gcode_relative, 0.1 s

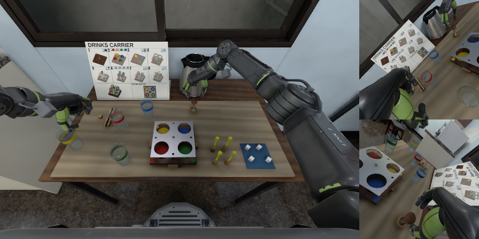R 608 -72 133, -1 1 -100, 0 100 1, 44, tips 15 17 124, 24 76 125, 6 76 125, -10 40 66, -21 39 60. L 384 316 216, 0 0 -100, -97 25 0, 27, tips 16 -18 107, 16 -76 108, 6 -43 74, -10 -40 66, -22 -39 59. Base. Head 0 52. Camera 98 2 586, 62 0 -78, 0 -100 0

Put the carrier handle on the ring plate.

T1 G91 G1 X0.2 Y-0.1 Z-3.1 A0.0 B0.0 C0.0 S44.5
T2 G91 G1 X0.0 Y0.0 Z0.0 A0.0 B0.0 C0.0 S27.4
